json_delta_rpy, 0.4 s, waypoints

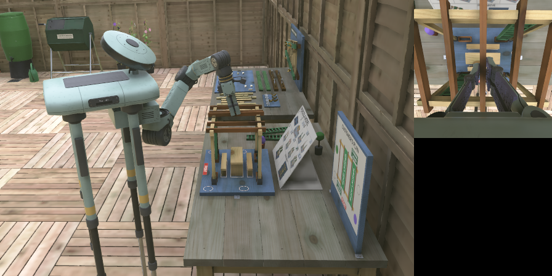R 567 -149 319, 22 -10 -97, -42 -91 0, 12. Base. Camera -192 -1806 962, 32 86 -39, 93 -36 -4

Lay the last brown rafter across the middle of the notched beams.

{"arm": {"position": {"x": 0.2, "y": 0.0, "z": -11.5}, "grip": 0.00}, "base": {"forward": 0.1, "left": 0.1, "turn_left": 0.0}}
